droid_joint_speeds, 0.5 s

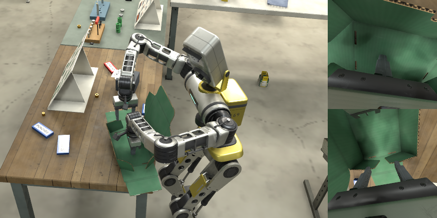R joints 109 38 -105 111 -77 82 -22, 398 -127 952, 0 0 -100, 100 4 0, 66. L joints 98 21 -107 105 -86 74 82, 392 40 875, 0 -1 -100, 1 -100 1, 0. Torso joints 370. Base. Camera 671 1251 2199, -25 -72 -65, -96 26 7

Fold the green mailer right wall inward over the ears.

[0.01, -0.03, -0.05, -0.01, 0.00, -0.05, 0.01, 0.56, 0.00, 0.00, 0.00, 0.00, 0.00, 0.00, 0.00, 1.00, -0.001, 0.000, 0.000, 0.000]
